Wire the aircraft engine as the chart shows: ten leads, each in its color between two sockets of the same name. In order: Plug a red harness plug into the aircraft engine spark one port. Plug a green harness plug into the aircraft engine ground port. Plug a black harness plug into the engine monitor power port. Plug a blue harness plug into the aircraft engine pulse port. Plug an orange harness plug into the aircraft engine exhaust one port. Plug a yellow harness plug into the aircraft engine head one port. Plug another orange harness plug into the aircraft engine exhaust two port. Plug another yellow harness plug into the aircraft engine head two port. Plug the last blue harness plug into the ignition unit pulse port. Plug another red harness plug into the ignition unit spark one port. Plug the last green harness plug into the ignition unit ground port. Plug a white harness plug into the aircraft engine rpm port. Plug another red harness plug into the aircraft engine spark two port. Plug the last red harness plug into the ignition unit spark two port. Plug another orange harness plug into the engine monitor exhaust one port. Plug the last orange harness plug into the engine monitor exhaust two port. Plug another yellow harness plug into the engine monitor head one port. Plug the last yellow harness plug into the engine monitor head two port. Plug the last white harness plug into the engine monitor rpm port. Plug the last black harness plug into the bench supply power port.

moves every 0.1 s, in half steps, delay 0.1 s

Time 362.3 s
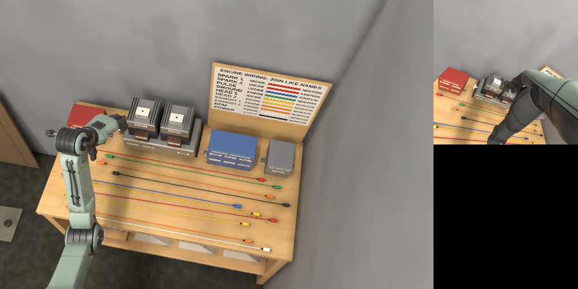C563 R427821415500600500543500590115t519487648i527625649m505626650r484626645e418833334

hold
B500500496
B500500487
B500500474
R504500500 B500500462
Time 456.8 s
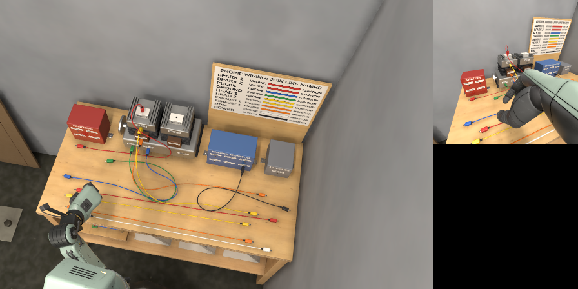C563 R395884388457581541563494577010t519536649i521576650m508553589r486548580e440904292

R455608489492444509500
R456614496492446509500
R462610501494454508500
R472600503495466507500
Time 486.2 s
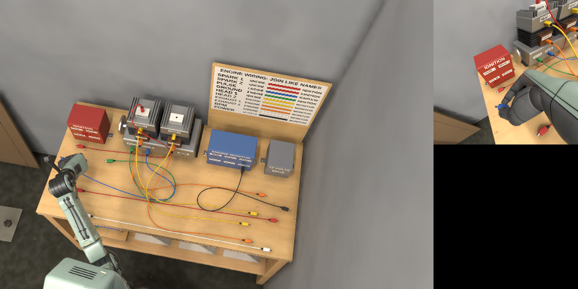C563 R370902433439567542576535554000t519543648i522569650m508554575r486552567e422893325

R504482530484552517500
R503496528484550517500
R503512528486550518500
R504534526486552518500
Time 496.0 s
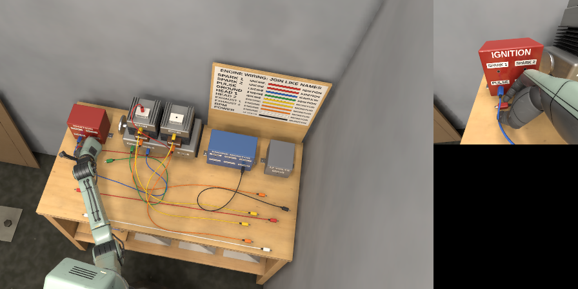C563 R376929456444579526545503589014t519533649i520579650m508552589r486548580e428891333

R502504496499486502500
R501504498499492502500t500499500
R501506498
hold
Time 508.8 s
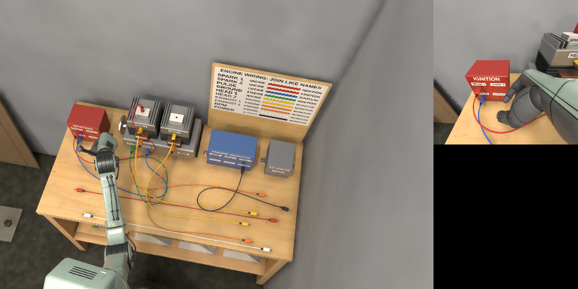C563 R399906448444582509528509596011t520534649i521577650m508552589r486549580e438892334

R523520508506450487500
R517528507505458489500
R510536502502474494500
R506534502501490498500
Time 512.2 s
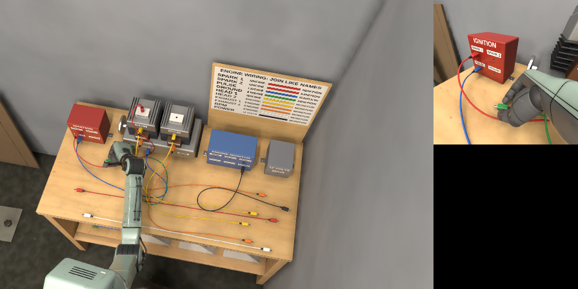C563 R411929444450587496496503600004t520540649i521573651m508552589r486549580e446893331

Rt500505500i501493500
Rt500504499i501495499
Rt500510497i501489497m500500498r500500498
Rt501516495i502484494m500500496r500500496
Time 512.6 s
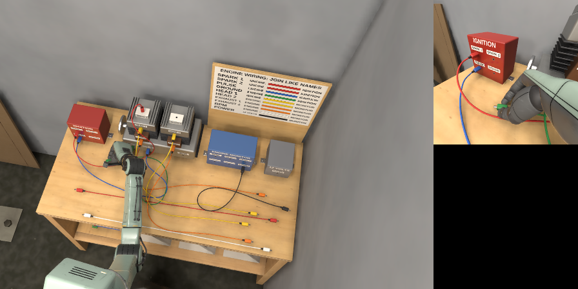C563 R411929444450587495496503600001t520541649i522570651m508552589r486549579e446893331

Rt501517495i503483494
Rm500500496r500500496
Rm500500496r500500497
Rm500500496r500500497
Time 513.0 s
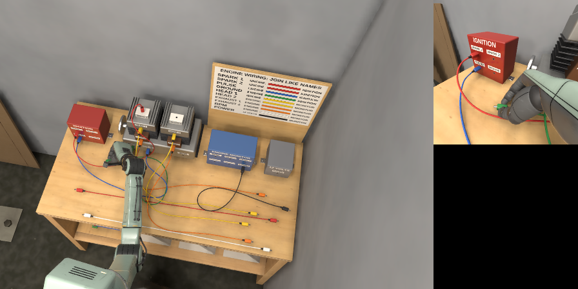C563 R411929444450587495496503600000t520542649i523570651m508552583r487549574e446893332

Rm500500496r500501497
hold
Rm500500496r500501497
hold
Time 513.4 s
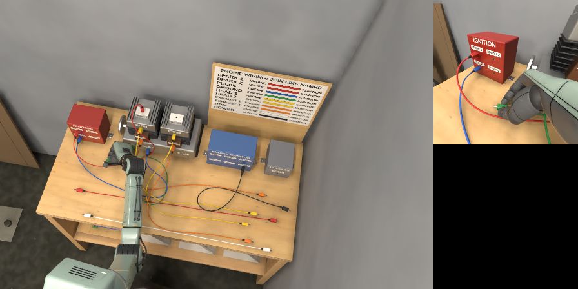C563 R411929444450587495496504600000t520542649i523570651m508552579r486550571e446893332

R498502499m500501498r500501497
R496494498
R494482499
R489468500t501512497i501488496m500501499r500501499
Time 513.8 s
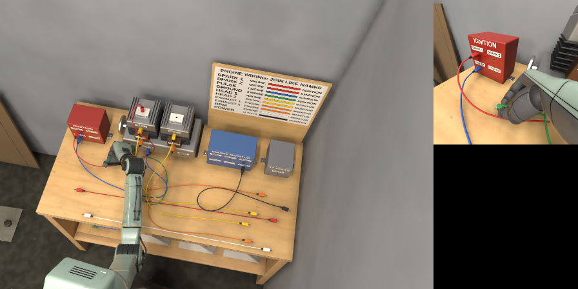C563 R410927444450587495496504600000t520542649i523570651m508553577r486551568e445893332

R485462500t501509498i500491498r500501500
R485466500m500500501r500500501
R487474499i501490497
R493486501m500499502r500499502
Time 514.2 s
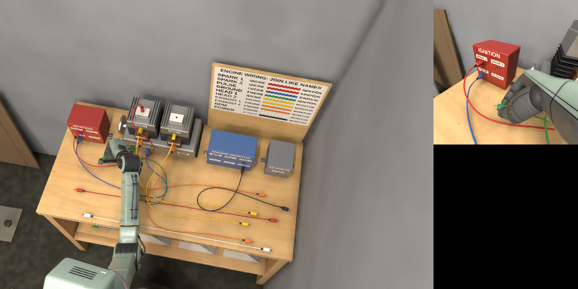C563 R407920444450587495497503600001t520542650i521570651m508554577r486551568e444893333

hold
R500500500
hold
Rt501511497i502489497m500500501
R501496498499510502500t501516495i503484495
R501494498496522505500t502520493i504480492m500501500r500500499
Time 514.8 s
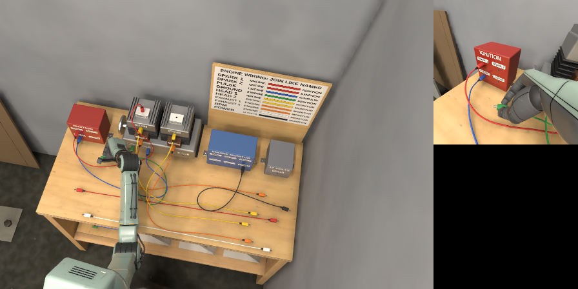C563 R407919444450586496498504600001t520542650i522570651m508553578r486551570e444893332

R499492497495534507500m500501498r500501499
R496490498492544508500t502523492i503476491r500501498
R492492499492552509500t503527490i503473489m500500498
R490492502492556509500t503530488i504469486
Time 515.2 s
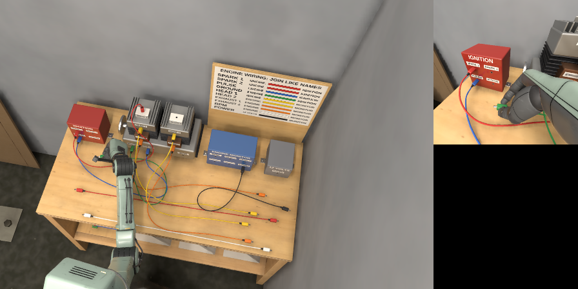C563 R406917444446584507526509596000t519543649i522569651m508554577r486551568e441895327

R488494502492556509500t505533486i507466484
R485494504492558509500t505536484i507463482
R481498503492558509500t505538483i507462481
R480498502492558509500
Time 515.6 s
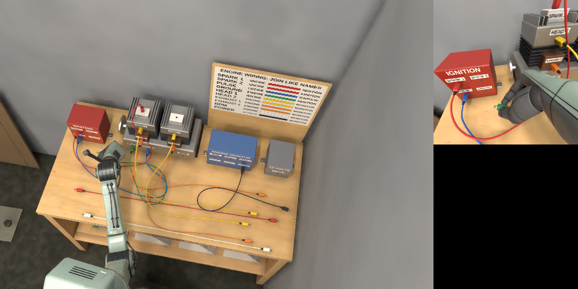C563 R404916445446580526564519575000t519543649i522569651m508554576r486551568e436895326

R480500502490558509500
R479500504490556509500
R477502503489556510500
R474504500489558510500
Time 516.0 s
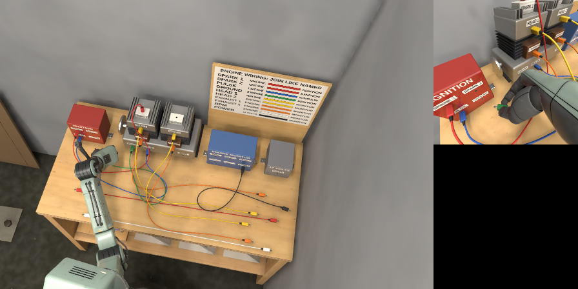C563 R400916446455579543587529539000t519543649i522569651m508554576r486551568e427891332

R472504499490558509500
R470506498490558509500
R468510497490556509500
R470512498492550509500
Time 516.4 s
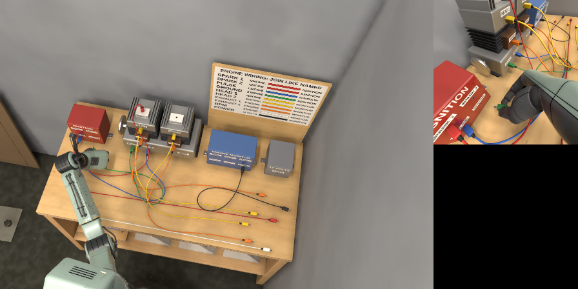C563 R394917447471579554593538495000t519543649i522569651m508554576r486551568e417883340

R479512508492538508500
R490512522494524504500
R500508526497512503500
R505502524
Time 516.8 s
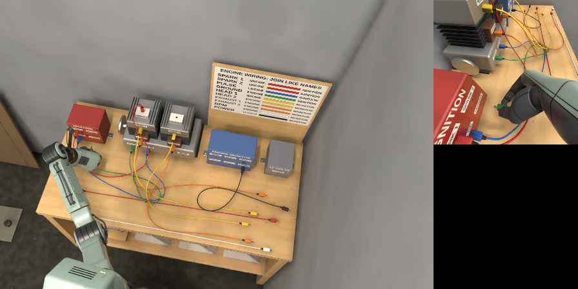C563 R391920450482580557586541470000t519543649i522569651m508554576r486551568e412875349

R504498521t507538483
R503498519t506532486i506468485m500500499r500501499
R502500512t505525491i504475490m500501498r500501498
Rt504519494i503481493
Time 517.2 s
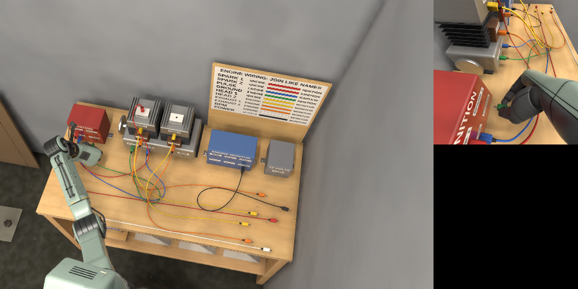C563 R392920454482581556586541469000t519543649i522569651m508554575r486552567e412872352

Ri503480493
Rm500500501r500500501
hold
hold
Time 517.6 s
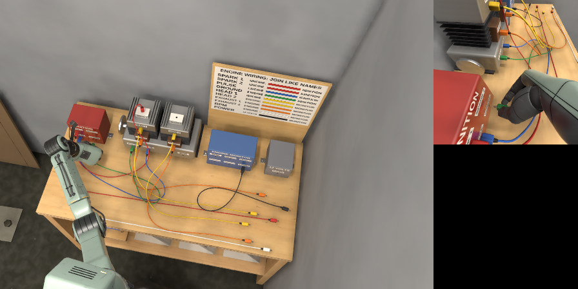C563 R392920454482580556586541469001t520542649i521569651m508555575r486552566e412872352

hold
R498500504503504499500
R499500508503508499500
R499500513503506499500
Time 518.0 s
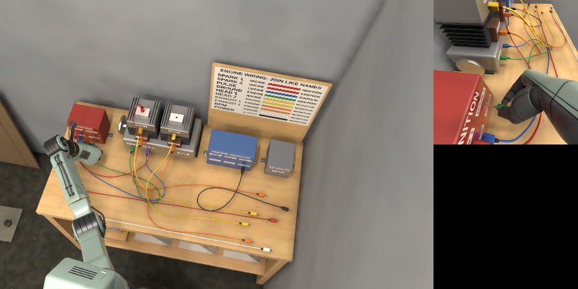C563 R391920455484580558585541467001t520542649i521569651m508555575r486552567e411870353

R502500516503504499500
R502500516
R503498514
hold
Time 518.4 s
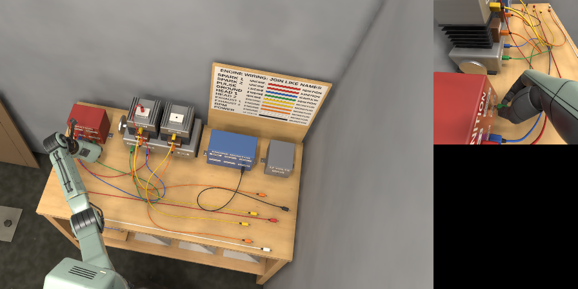C563 R392921458485580559585541466000t520543649i521570651m508555575r486552567e410867355

R500498504t503523492i505476491r500499500
Rt503526490i505472488
Rt503529488i504468486
Rt504531487i502465483m500499500
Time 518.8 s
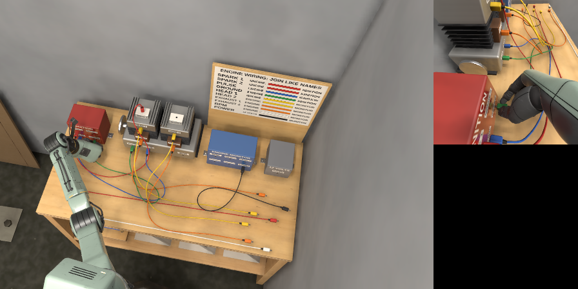C563 R392921459485580559585541466000t519544649i524570652m508555575r486552567e410867356

Rt506535484i505462481
Rt507537483i507461480
hold
R497498501500502500500
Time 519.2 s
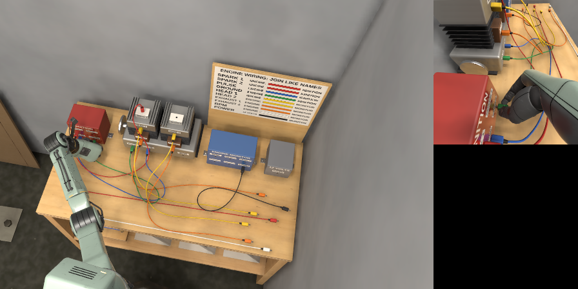C563 R392921459485579559585541466000t518544649i521570651m508554575r486552567e410867356

R496500500500510500500
R493500501502514501500
R495500507502510501500
R499498513
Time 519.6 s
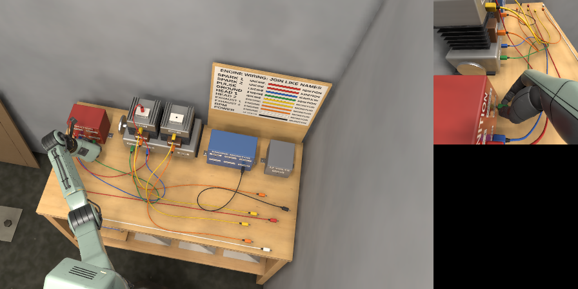C563 R391921459490579560582541460000t518544649i521570651m508554575r486552567e408863358

R500498515
R501500518
R501500522
R499500522t509535484
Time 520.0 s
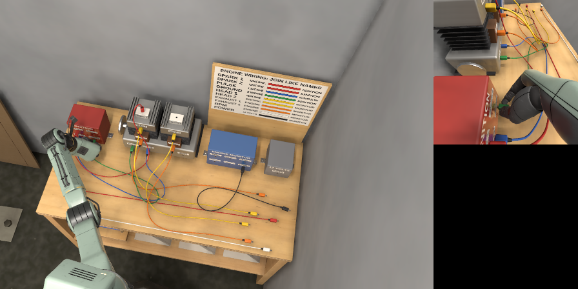C563 R392920460490580560582541459000t517545648i521571651m508554575r486552567e408860360

R499500517
R497500512502498501500t507535484
R496500505
R494500498
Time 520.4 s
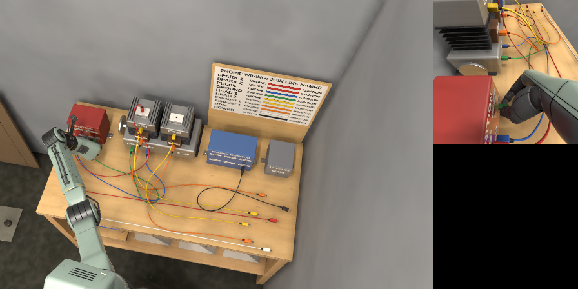C563 R392920461490580560582541459000t517546648i521571651m508554575r486552567e408861360

hold
R496500500
hold
hold
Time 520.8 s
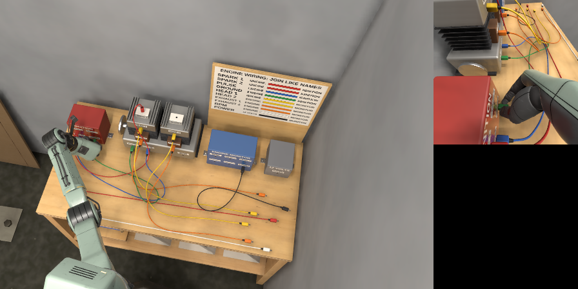C563 R392920461490579560582541460000t517545648i521571651m508554575r486552567e408861359

R500500500500500500500
hold
hold
hold
R500500500
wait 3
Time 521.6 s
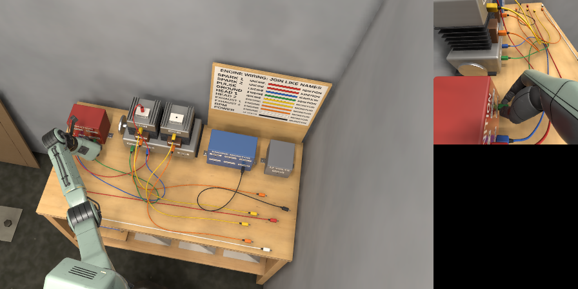C563 R392921461490579560582541460000t517545648i521571651m508554575r486552567e408862359

Rt505531486i506466484
Rt502513496i502485495
Rt500499500i499500500
Ri499500500
Ri500500499
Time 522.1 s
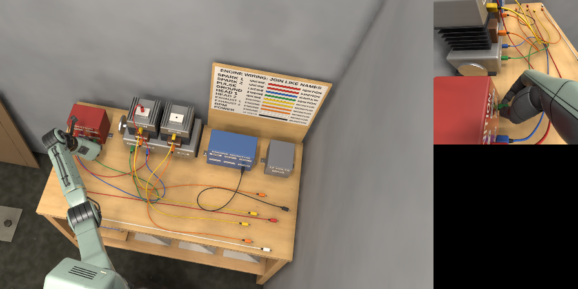C563 R392920461490579560582541460001t517543649i521572652m508554575r486552567e408862359

Rt501500500i500500499
Rt501498500i500501500
Rt501494500i500504500m500500502r500499502
Rt502492500i500505499m500499506r500498506
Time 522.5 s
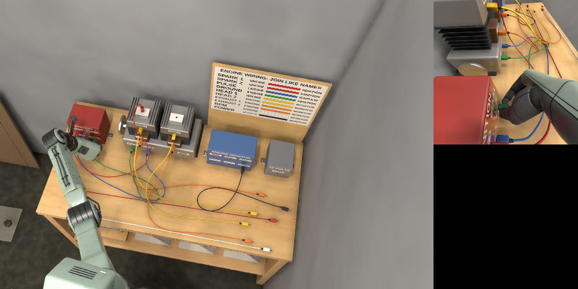C563 R392921461490579560582541460003t517542649i521574652m508554575r486551567e408862359

Rt502495500i500503499m500499509r500499507
Ri499500499m500500506r500499507
Rt501501500i500498500m500500503r500499506
Rm499500503r500499505
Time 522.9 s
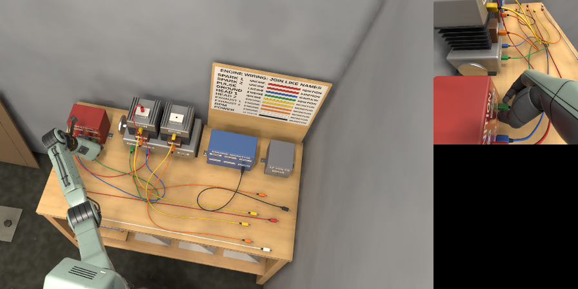C563 R392921461490579560582541460010t519536649i520577650m509553584r486549576e408862359

Ri500499500
R501498498m500500503
R499488487m500500503
R497476472
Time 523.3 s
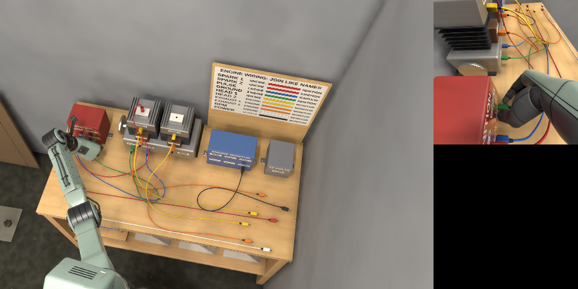C563 R392920460490579560582541460009t520537649i521576650m508553587r486549579e409863358

R499466462500496500500m500500502
R501456457503494499500
R505454454503492499500
R506454457503484497500
